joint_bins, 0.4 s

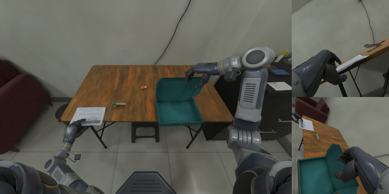R joints 40 57 -24 95 67 -104 -25, 514 -231 289, 12 13 -98, 66 73 18, 36, tips 15 21 124, 21 72 126, 4 72 125, -12 73 121, -27 74 109. L joints 66 1 -4 70 102 -73 -106, 441 399 7, 83 -19 -52, -53 -1 -85, 23, tips 15 -20 125, 15 -73 125, 6 -43 74, -10 -40 66, -21 -39 59. Torso joints 529. Base. Head 0 48. Camera 112 0 638, 67 0 -74, 0 -100 0

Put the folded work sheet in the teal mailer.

128 128 128 128 128 128 128 96 128 128 128 128 128 128 128 128 128 128 128 128 128 128 128 128 128 128 128 128 128 128 36 128 125 128 128 132 128 128 128 128 128 128 128 128 128 128 128 128 128 128 128 128
